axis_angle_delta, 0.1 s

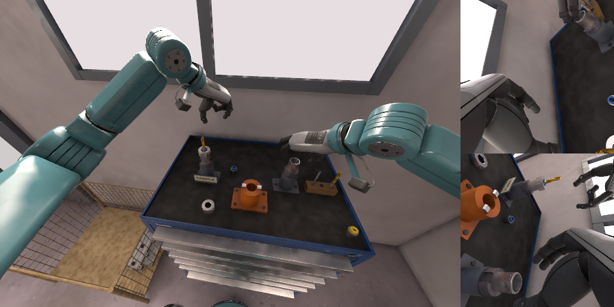R 475 -186 172, 47 -21 -86, 47 88 4, 57, tips 15 11 125, 21 83 125, 5 83 125. L 571 68 240, 33 17 -93, -46 89 0, 34, tips 15 -13 124, 15 -81 125, 6 -43 74. Base. Camera 131 3 479, 75 3 -66, 4 -100 0

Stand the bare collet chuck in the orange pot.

right position: 0.5 0.0 -0.1; rotation: 0.22 0.57 -0.79 6.3; gripper: 5.8; thumb: 0.0 -0.1 0.0; index: 0.0 0.0 0.0; middle: 0.0 0.0 0.0
left position: -1.3 -4.1 -2.4; rotation: 0.02 0.01 -1.00 1.5; gripper: 3.4; thumb: 0.0 0.0 0.0; index: 0.0 0.0 0.0; middle: 0.0 0.0 0.1
base: 0.0 0.0 0.0
